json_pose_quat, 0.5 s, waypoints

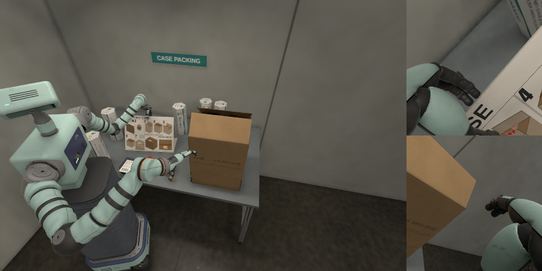R 590 -236 545, 36 22 -91, 77 48 42, 81, tips 12 -31 89, 17 110 90, 4 111 90. L 346 596 254, -7 -24 -97, -28 -93 25, 45, tips 13 -10 104, 17 -68 105, 3 -68 105. Base. Camera 590 -771 1157, 12 76 -64, 99 -16 0
{"right": {"position": [0.590, -0.236, 0.545], "rotation": [0.106, 0.475, 0.853, 0.187], "gripper": 0.081, "thumb": [0.012, -0.031, 0.089], "index": [0.017, 0.110, 0.090], "middle": [0.004, 0.111, 0.090]}, "left": {"position": [0.346, 0.596, 0.254], "rotation": [0.123, 0.981, -0.146, -0.018], "gripper": 0.045, "thumb": [0.013, -0.010, 0.104], "index": [0.017, -0.068, 0.105], "middle": [0.003, -0.068, 0.105]}, "base": [0.000, 0.000, 0.000]}

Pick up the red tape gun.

{"right": {"thumb": [0.013, -0.031, 0.089]}, "left": {"position": [0.356, 0.614, 0.305], "rotation": [0.120, 0.980, -0.160, -0.015], "gripper": 0.057, "thumb": [0.013, -0.002, 0.104], "index": [0.017, -0.077, 0.105], "middle": [0.003, -0.077, 0.105]}}
